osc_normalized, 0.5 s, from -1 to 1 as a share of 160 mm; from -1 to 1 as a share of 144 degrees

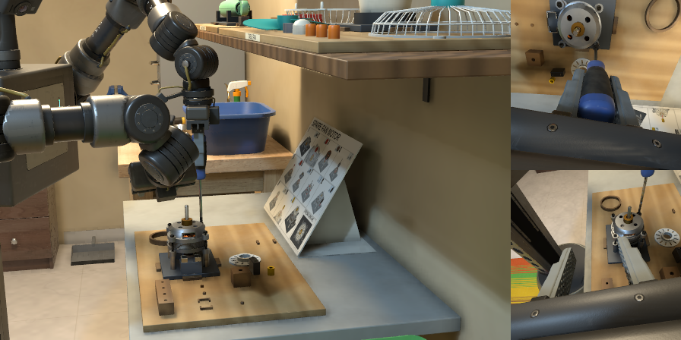R 459 -242 240, -34 81 -47, 90 42 7, 52. L 488 -12 248, 0 1 -100, -19 98 1, 29. Base. Camera 822 -1457 558, -14 96 -22, 99 14 -1

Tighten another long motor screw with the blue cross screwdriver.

[0.000, 0.000, 0.000, 0.000, 0.000, 0.000, 0.05, -0.001, -0.002, 0.031, 0.000, 0.000, 0.359, 0.99, 0.000, 0.000, 0.000]
